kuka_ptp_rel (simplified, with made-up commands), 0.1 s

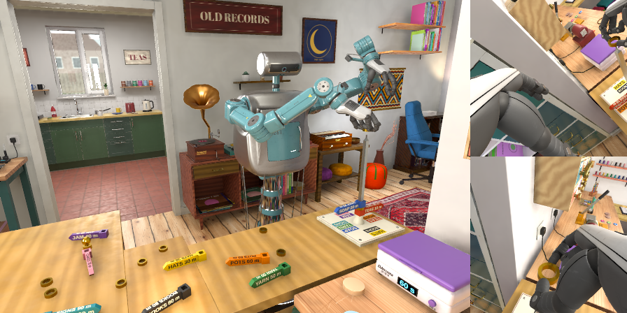R joints 82 9 -47 76 50 -79 62, 609 28 372, 0 55 -84, 100 0 0, 15, tips 17 25 107, 17 66 108, 6 45 64. L joints 125 48 -77 101 87 -99 52, 468 229 495, 0 0 -100, -100 0 0, 96, tips 15 12 123, 21 -106 124, 4 -106 125. Torso joints 384. Base. Camera 1305 -796 559, -88 39 -26, 41 91 -3

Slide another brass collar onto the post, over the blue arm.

R: PTP_REL {A1 -1.09, A2 0.26, A3 -0.26, A4 0.74, A5 -0.55, A6 0.55, A7 0.23}
R: GRIP(11.2)
